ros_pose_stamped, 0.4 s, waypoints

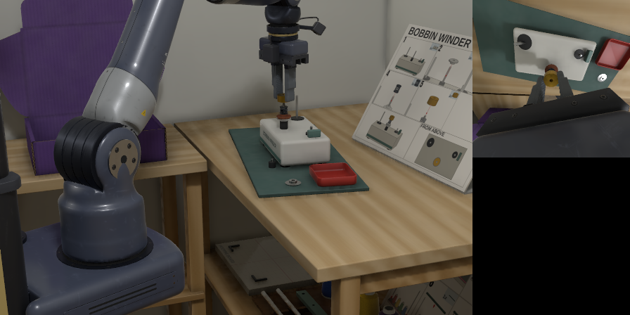R 598 120 945, 2 0 -100, -5 -100 -1, 27. Base. Camera -562 -1095 1337, 61 73 -30, 76 -65 -2
pose: {position: {x: 0.5982, y: 0.1205, z: 0.9454}, orientation: {x: -1.000, y: 0.026, z: -0.009, w: 0.002}}
gripper: {position: 0.0269}
base: {forward: 0.0000, left: 0.0000, turn_left: 0.000}

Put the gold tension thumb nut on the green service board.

pose: {position: {x: 0.5472, y: 0.0939, z: 0.9395}, orientation: {x: -0.999, y: 0.046, z: -0.009, w: 0.002}}
gripper: {position: 0.0169}
base: {forward: -0.0002, left: 0.0001, turn_left: 0.000}
